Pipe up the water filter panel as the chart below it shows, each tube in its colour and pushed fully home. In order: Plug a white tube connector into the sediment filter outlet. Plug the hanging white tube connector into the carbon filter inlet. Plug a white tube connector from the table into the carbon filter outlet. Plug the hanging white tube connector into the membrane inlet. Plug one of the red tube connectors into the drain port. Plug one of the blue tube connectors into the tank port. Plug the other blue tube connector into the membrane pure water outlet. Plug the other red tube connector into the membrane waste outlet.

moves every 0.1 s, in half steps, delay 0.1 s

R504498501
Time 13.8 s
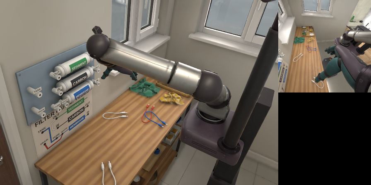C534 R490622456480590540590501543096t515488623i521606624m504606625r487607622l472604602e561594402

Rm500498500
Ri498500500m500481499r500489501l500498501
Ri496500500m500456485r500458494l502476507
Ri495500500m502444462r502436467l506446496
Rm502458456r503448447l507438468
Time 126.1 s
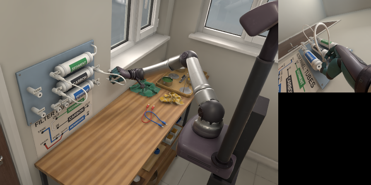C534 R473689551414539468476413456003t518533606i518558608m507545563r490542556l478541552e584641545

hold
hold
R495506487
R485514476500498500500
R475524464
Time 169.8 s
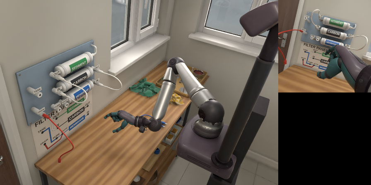C534 R484718488423564497442432545049t515503624i515590625m506544574r491540566l479539560e569650543

R581530594484520462500e600420504
R577526602484520462500e602410492
R572524607484522462500e597406481
R568522606486522462500e579404469
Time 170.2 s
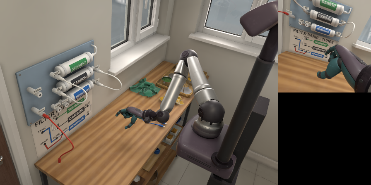C534 R499724504439579499435451558049t515503624i515590625m506544574r491540566l479539560e585638544

R567522603488524460500e556406459
R565522595490524461500e529410451
R559520583492524461500e507420450
R541512556496518474500e496444462
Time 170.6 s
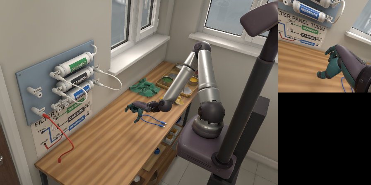C534 R511729522458591499435471570049t515503624i515590625m506544574r491540566l479539560e596622538

Re493470478
hold
R502500500500500498500
hold
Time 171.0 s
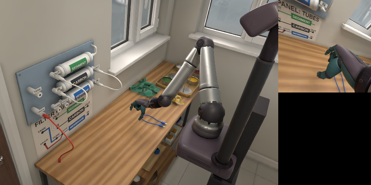C534 R517731529468595500438480575049t515503624i515590625m506544574r491540566l479539560e596615533

hold
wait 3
R501498496
hold
hold
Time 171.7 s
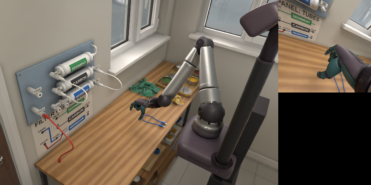C534 R516731529469595500437480575049t515503624i515590625m506544574r491540566l479539560e595615533

R500500498
hold
hold
hold
R520506521499510487500
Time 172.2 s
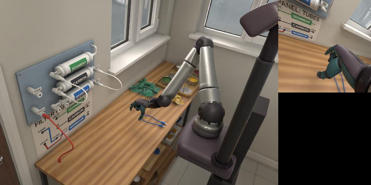C534 R516731529469595500437480575049t515503624i515590625m506544574r491540566l479539560e595615533

R537514543498520475500
R548518558500526465500e456452457
R552520559500528463500e449458456
R551520555500530463500
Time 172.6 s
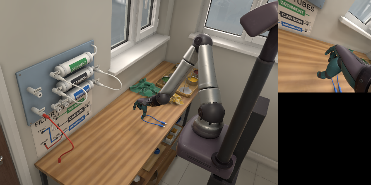C534 R523734536483598501444489582049t515503624i515590625m506544574r491540566l479539560e591611529

R551520548500530463500
R547518546502532466500
R546518543502532466500
R546520539504532466500
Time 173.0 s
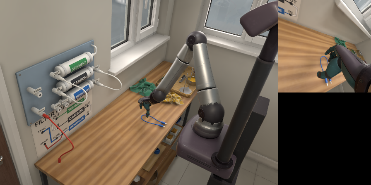C534 R532738544503600502458499591049t515503624i515590625m506544574r491540566l479539560e581606522

R545520537504532466500
R543520534504534466500e451520497
R544520533502534466500
R544522531501536467500
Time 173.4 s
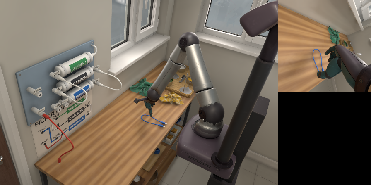C534 R540741551523597501477504597049t515503624i515590625m506544574r491540566l479539560e571607519

R543522528501536467500
R545522529501536469500
R543524528501536469500
R545526529500538471500
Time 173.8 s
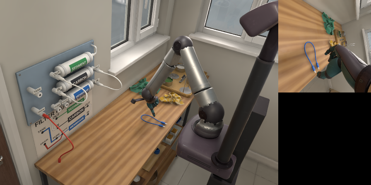C534 R548745556540591494499507600049t515503624i515590625m506544574r491540566l479539560e566613522

R547528529500538471500
R547530527498538471500
R547532527498538473500
R549536528498538473500
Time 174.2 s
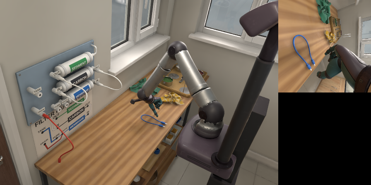C534 R556749560553583483523505597049t515503624i515590625m506544574r491540566l479539560e562622527

R551540528498538475500
R550546524497536477500
R549550519497532479500
R541550511497524485500
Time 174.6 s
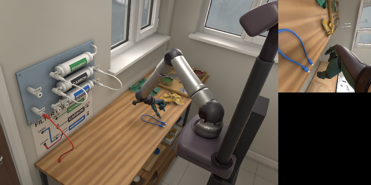C534 R565756564559575469544502590049t515503624i515590625m506544574r491540566l479539560e560635533

R530544505498516489500
R518532500
R511520498500504498500
R506510499
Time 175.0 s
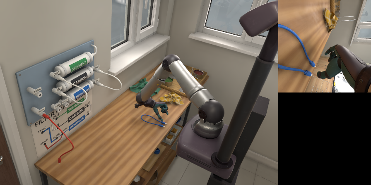C534 R569763565560570462552501585049t515503624i515590625m506544574r491540566l479539560e559645537

R504504499500502500500
hold
hold
hold
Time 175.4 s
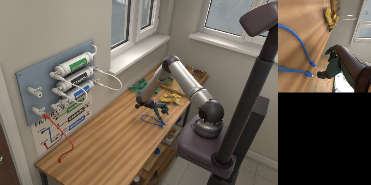C534 R570764565560570462553501585049t515503624i515590625m506544574r491540566l479539560e559647537

R501510504500498500500
R504522511502494500500
R504538511
R501544506502496500500
R492538488
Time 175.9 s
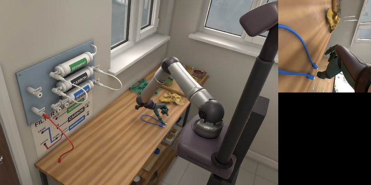C534 R570767567561570463552500586049t515503624i515590625m506544574r491540566l479539560e559650538

R484524472
R481510465
R485502468
R490500479
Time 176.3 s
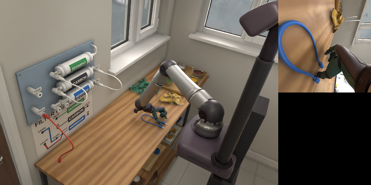C534 R568773564561571464551500586048t515503624i515590625m506544574r491540566l479539560e556654537

R494500488
R497500493
hold
hold
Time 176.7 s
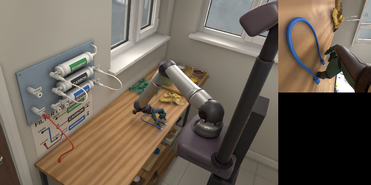C534 R567773561561571464551500586048t515503624i515590625m506544574r491540566l479539560e555654537

hold
R507498497t500501499i500497496
R511498496t500505493i500495493
R513498495i500495492
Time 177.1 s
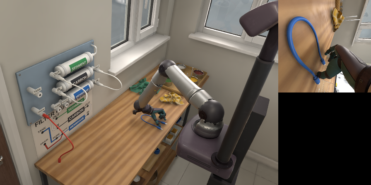C534 R567773561561571464551500586046t515504624i515588623m506544574r491540566l479539560e555654537

R513498495t500504493i500496492
R513500497t500505491i500496492
R513500497t500505491i500496492
R513502495t500505492i501496494
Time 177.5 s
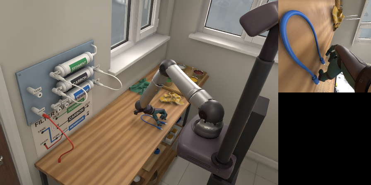C534 R569773560561571464551500586036t516511613i515581613m506544574r491540566l479539560e556653537

R513504495t501505495i501495496
R511508496t501505497i501495498
R507510497t501505499
R502510498t501505499i501495500
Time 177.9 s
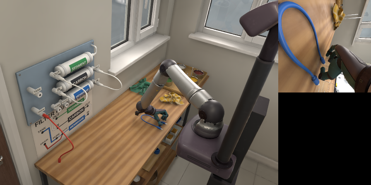C534 R571774560561571464551500586026t516518607i516575607m506544574r491540566l479539560e557653537

R502510498t500504500i500495500
R502508498t500503500i500495500
R502506498i500495500
Rt500501500i500495500
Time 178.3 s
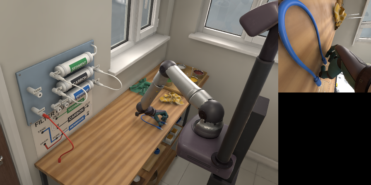C534 R571776560561571464551500586019t516522606i517570607m506544574r491540566l479539560e556655537

Rt501503500i501495500
Rt501504500i501495500
Rt501504500i501495500
Rt500504500i500495500
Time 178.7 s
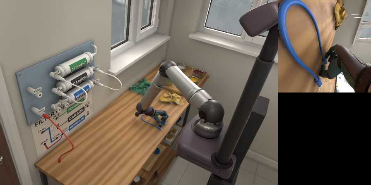C534 R571776560561571464551500586013t517526606i518564607m506544574r491540566l479539560e556655537

Rt500503500i500495500
Rt500503500i500495500
Rt500504500i500495500
Rt500504500i500495500
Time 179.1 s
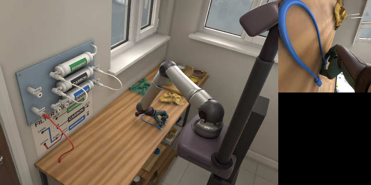C534 R571776560561571464551500586006t517530607i518558608m506544574r491540566l479539560e556655537

Rt500501499i500498499
Rt501506497i501494496m500500498r499500498l500500498
Rt501511494i502490493m500500497r500500497
Rt501512494i502489493m500500497l501500497
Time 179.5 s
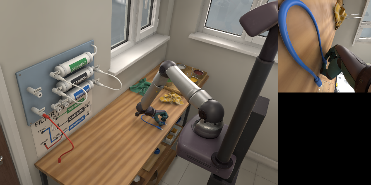C534 R571776560561571464551500586004t518532606i518557608m506544573r490540565l479539559e556655537

Rt501513494i503487493m500500497r500500497
Rt501512494m500500497r500500497l501501497
Ri503486492m500500497
Rm500500497r500500497l500500498
Rt501512493m500500497l500500498
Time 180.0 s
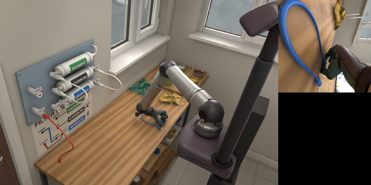C534 R571776560561571464551500586003t518532607i518557608m506544568r491540561l479540555e556655537

R500492498500498500500t502518489i504482487m500500497r500501497l500500498
R500480498t502520487i505479485m500500497l500501498
R498458500502494502500t502521487i505478485l500501498
R494436501503490503500m500501498r499501499
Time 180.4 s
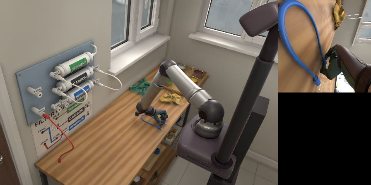C534 R571774560561571465550500587003t518533607i518558608m506544565r491541558l479541553e556654537

R487412501507482506500i505478484r499501499l500501499
R481394502510472509500
R477384503514464509500
R474386504518460512500t502522486r500501499
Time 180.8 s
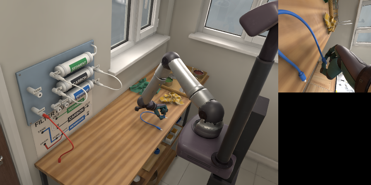C534 R569759561562574475539498592003t518532608i518557609m506545563r490542557l478542551e557640534

R472394504518458512500
R472402504518458512500
R473408502520458513500
R475412502520460513500
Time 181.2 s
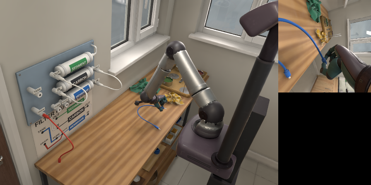C534 R564742563560580499516489598003t518532608i518557609m506545563r490542556l478542551e559621524

R475414502520460513500
R475416502520460513500
R473418502520458513500
R472420498520458513500
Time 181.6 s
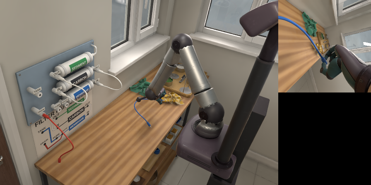C534 R559727564551583522494478597003t518533607i518557609m506545563r490542556l478542551e562607514

R467420492518458512500
R462420487518458512500
R459420482518456512500
R456422478516456512500
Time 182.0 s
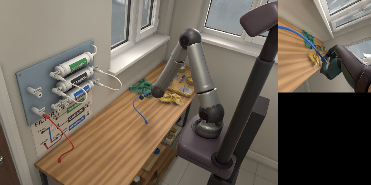C534 R552714564537582543472466590003t518533607i518557609m506545563r490542556l478542551e568597505

R453422473514456509500
R449422470514456509500
R446422465514456509500
R445422461512456509500
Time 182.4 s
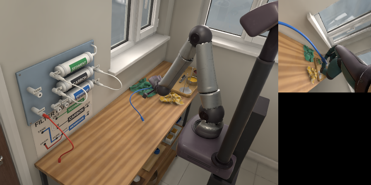C534 R542700560520579557452457576003t518533607i518557609m506545563r490542556l478542551e576589495

R442422458512454509500
R438422455510454509500
R435424450510454509500
R432424448508454508500
